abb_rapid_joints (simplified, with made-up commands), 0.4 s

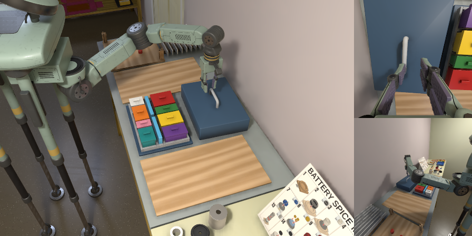R joints -43 106 79 76 77 104 37, 803 29 160, 0 0 -100, -96 -29 0, 33. Torso joints 611. Base. Camera 609 -1097 1082, 3 71 -70, 100 -5 -1
MoveAbsJ [-42.6,105.6,79.3,76.3,77.1,103.9,36.8], v10, fine, tool0;
g_MoveTo 32.6;
Set_torso [611.3];
Set_base [0.0,0.0,0.0];

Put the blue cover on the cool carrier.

MoveAbsJ [-38.7,105.0,80.6,69.8,79.0,103.4,44.6], v80, fine, tool0;
